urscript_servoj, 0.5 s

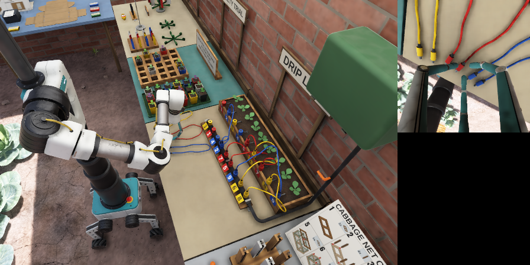R joints 58 9 -86 95 71 -95 162, 407 100 38, -24 -5 -97, 22 -97 0, 33, tips 0 -23 199, 20 12 200, -20 12 199. Torso joints 427. Base. Camera 436 -760 1156, 10 61 -79, 98 -18 -1
servoj([1.0039, 0.1547, -1.5067, 1.6527, 1.2313, -1.6597, 2.8330])
rq_move(206)
set_thumb([0.000, -0.023, 0.199])
set_index([0.020, 0.012, 0.200])
set_middle([-0.020, 0.012, 0.199])
set_torso([0.427])
set_base([0.000, 0.000, 0.0000])

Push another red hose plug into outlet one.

servoj([0.9659, 0.1496, -1.5339, 1.6223, 1.1904, -1.6221, 2.8177])
set_thumb([0.000, -0.024, 0.199])
set_middle([-0.020, 0.012, 0.200])
set_base([0.000, 0.000, -0.0001])
